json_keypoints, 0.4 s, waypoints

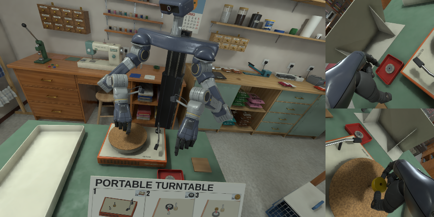R 541 -30 122, 1 -1 -100, 76 65 0, 18, tips 17 23 107, 17 69 108, 6 45 63, -10 42 57, -22 41 51. L 541 239 152, 0 0 -100, -100 0 0, 51, tips 15 -2 125, 15 -92 126, 6 -44 74, -10 -40 66, -22 -39 59. Base. Camera 1001 256 634, -80 -21 -56, -35 93 14
{"right": {"points": [540.3, -29.4, 241.8, 526.5, -42.8, 121.8, 555.6, -17.7, 121.8], "thumb": [16.9, 23.3, 106.8], "index": [17.0, 68.9, 107.7], "middle": [6.4, 44.5, 62.9], "ring": [-10.2, 41.7, 56.5], "little": [-21.5, 41.3, 51.2]}, "left": {"points": [541.2, 238.6, 271.9, 506.1, 238.8, 151.8, 576.8, 238.7, 152.0], "thumb": [15.1, -2.1, 124.6], "index": [15.3, -91.9, 125.7], "middle": [6.4, -43.7, 74.0], "ring": [-9.7, -40.3, 66.0], "little": [-21.6, -38.7, 59.5]}, "base": [0.0, 0.0, 0.000]}

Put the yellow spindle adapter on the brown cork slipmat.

{"right": {"points": [537.6, -23.3, 232.4, 528.7, -30.6, 112.4, 546.5, -15.2, 112.4], "thumb": [16.6, 31.1, 104.2], "index": [18.0, 60.1, 104.4], "middle": [6.5, 44.6, 62.8], "ring": [-10.1, 43.5, 55.6], "little": [-20.8, 40.5, 51.2]}, "left": {"points": [541.1, 238.4, 271.7, 506.0, 238.7, 151.6, 576.7, 238.5, 151.8], "thumb": [15.1, -2.1, 124.7], "index": [15.1, -92.1, 125.9], "middle": [6.6, -43.5, 74.0], "ring": [-9.7, -40.3, 66.1], "little": [-21.4, -38.7, 59.5]}}
